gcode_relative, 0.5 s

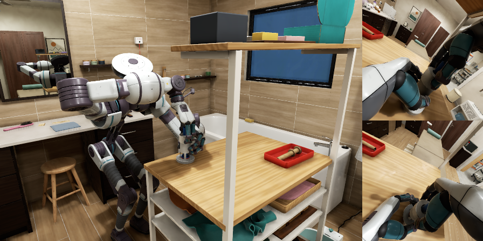R 652 -101 127, -16 11 -98, 87 -46 -19, 53, tips 21 20 153, 30 93 154, 6 93 154. L 648 -97 66, 1 -91 -40, -100 -1 0, 45, tips 23 -25 153, 30 -90 155, 6 -91 155. Camera 1319 -942 519, -61 74 -28, 77 63 -2

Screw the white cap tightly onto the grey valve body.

T1 G91 G1 X-0.6 Y-1.9 Z0.4 A0.0 B-0.2 C-32.0 S38.1
T2 G91 G1 X0.0 Y0.2 Z0.0 A0.0 B0.0 C0.0 S30.7
